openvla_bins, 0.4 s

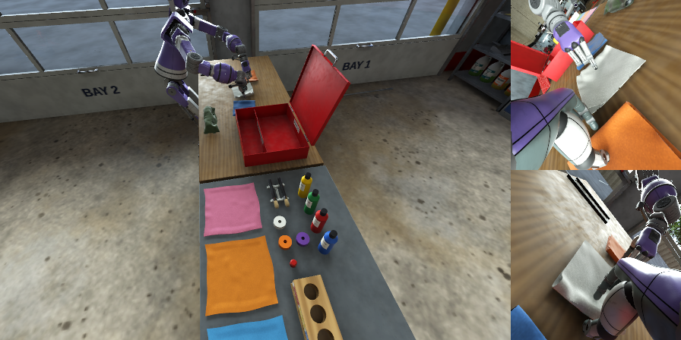R -83 -566 1596, 25 56 79, -18 -77 61, 21, tips 15 22 124, 15 72 125, 6 43 74, -10 41 66. L -58 -737 1738, 26 60 75, -18 -74 65, 21, tips 15 -22 124, 15 -73 126, 6 -43 74, -10 -40 66. Base. Camera 1734, -2 -64 -76

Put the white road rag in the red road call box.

127 129 129 138 127 129 56 128 128 128 128 128 128 128 128 128 128 128 128 128 129 129 137 127 129 56 128 128 128 128 128 128 128 128 128 128 128 128 128 128 128
